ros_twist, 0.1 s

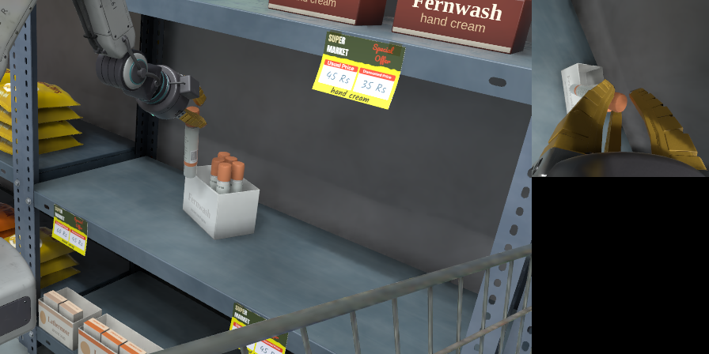R 614 75 264, 88 12 -45, 46 -6 89, 29. Camera -229 -678 572, 78 52 -36, 59 -80 12

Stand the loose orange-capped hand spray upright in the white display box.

twist: {linear: {x: 0.191, y: 0.117, z: 0.029}, angular: {x: -0.21, y: -0.45, z: 0.22}}
gripper: {position: 0.019}
